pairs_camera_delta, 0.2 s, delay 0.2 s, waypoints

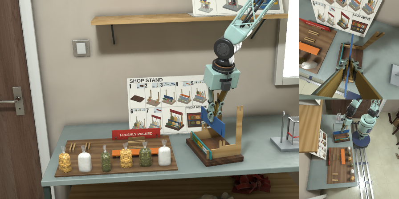R 275 72 1605, -7 82 56, 96 -9 25, 5. Base. Camera 743, -3 -95 -31

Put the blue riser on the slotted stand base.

position x=+4 y=+12 z=+2 rotation rx=+0.0 ry=+0.9 rz=-0.6 grip=-5 | base forward=+0 left=+0 turn_left=+0.0
